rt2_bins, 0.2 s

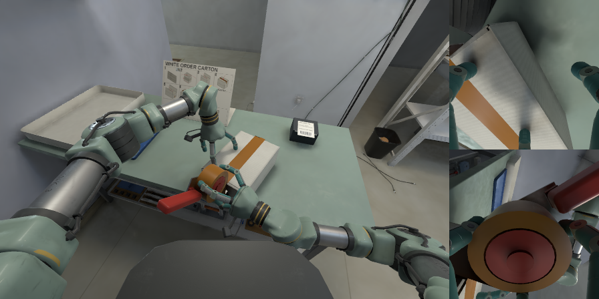R 409 38 172, 59 81 0, 18 -13 98, 99, tips 0 -61 146, 46 28 147, -50 26 146. L 575 24 120, -12 -16 -98, 58 79 -20, 130, tips 0 73 147, 63 -37 146, -64 -36 146. Base. Head 0 46. Camera 103 0 634, 70 0 -72, 0 -100 0

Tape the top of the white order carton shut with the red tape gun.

0 139 119 133 149 155 130 105 128 128 128 129 127 128 128 128 128 128 128 128 128 128 128 48 128 128 128 128 128 128 129 128 128 128 128 128 128 128
